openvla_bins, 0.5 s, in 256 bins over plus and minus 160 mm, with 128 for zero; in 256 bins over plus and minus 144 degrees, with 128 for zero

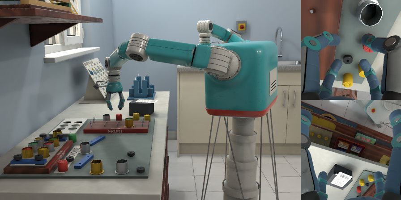R 300 -188 1899, 2 98 20, -46 19 -87, 126, tips 0 -73 123, 72 0 123, 0 72 123, -72 0 123. L -173 33 1688, 2 98 20, -82 -10 56, 46, tips 0 29 123, 30 0 123, 0 -30 123, -29 0 123. Base. Camera 457, -2 -98 -20

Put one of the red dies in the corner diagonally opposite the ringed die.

126 129 128 128 128 128 255 128 128 128 128 128 128 128 128 128 128 128 128 127 129 128 128 128 128 92 128 128 128 128 128 128 128 128 128 128 128 128 124 131 124
